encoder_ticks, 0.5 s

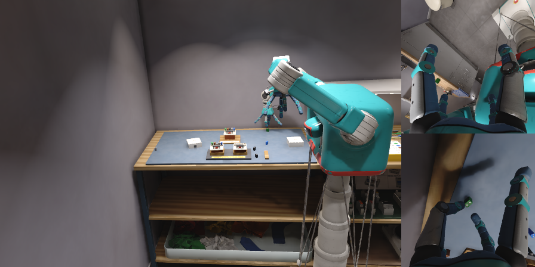R joints 35 95 -82 58 -53 57 71, 265 -763 65, -1 1 -100, 36 93 1, 20, tips 0 -17 123, 93 0 111, 0 17 123, -92 0 112. L joints 125 27 -74 100 -50 115 9, 271 60 426, 1 50 -87, -1 -87 -50, 126, tips 0 73 123, 73 0 123, 0 -73 123, -73 0 123. Torso joints 536. Base. Camera 445 1368 864, 13 -92 -37, -99 -11 -7
2450,3133,1120,2712,1445,2692,2860,20,0,-17,123,93,0,111,0,17,123,-92,0,112,3467,2354,1204,3183,1477,3357,2155,126,0,73,123,73,0,123,0,-73,123,-73,0,123,536,0,0,2048

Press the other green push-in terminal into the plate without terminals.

2426,3087,1118,2672,1457,2667,2845,11,0,-12,123,96,0,108,0,13,123,-96,0,108,3467,2354,1204,3183,1477,3357,2155,126,0,73,123,73,0,123,0,-73,123,-73,0,123,536,0,0,2048
